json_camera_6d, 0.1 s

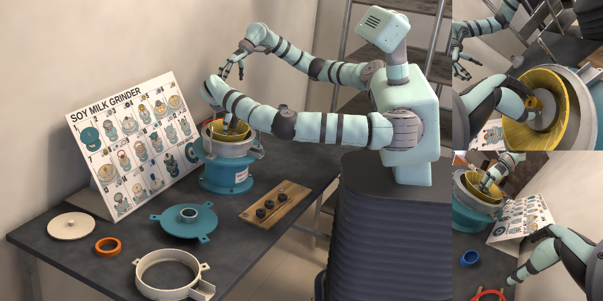R 22 -278 2045, -18 91 36, -77 9 -63, 80, tips 13 -8 104, 18 84 106, 3 87 105. L 10 -69 1815, -5 89 46, -48 38 -79, 22, tips 15 -20 105, 20 -54 105, 5 -55 105. Base. Camera 978, 5 -89 -46
{"right": {"position": [0.022, -0.278, 2.045], "rotation": [0.611, 0.394, -0.686, -0.770, 0.095, -0.631], "gripper": 0.080, "thumb": [0.013, -0.008, 0.104], "index": [0.018, 0.084, 0.106], "middle": [0.003, 0.087, 0.105]}, "left": {"position": [0.010, -0.069, 1.815], "rotation": [0.877, 0.257, -0.407, -0.479, 0.383, -0.790], "gripper": 0.022, "thumb": [0.015, -0.020, 0.105], "index": [0.020, -0.054, 0.105], "middle": [0.005, -0.055, 0.105]}, "base": [0.000, 0.000, 0.000]}

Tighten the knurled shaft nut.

{"right": {"position": [0.022, -0.278, 2.045], "rotation": [0.611, 0.394, -0.686, -0.770, 0.095, -0.631], "gripper": 0.080, "thumb": [0.013, -0.008, 0.104], "index": [0.018, 0.086, 0.105], "middle": [0.003, 0.087, 0.105]}, "left": {"position": [0.009, -0.069, 1.816], "rotation": [0.975, 0.140, -0.175, -0.219, 0.438, -0.872], "gripper": 0.025, "thumb": [0.014, -0.019, 0.105], "index": [0.020, -0.057, 0.105], "middle": [0.005, -0.057, 0.105]}, "base": [0.000, 0.000, 0.000]}
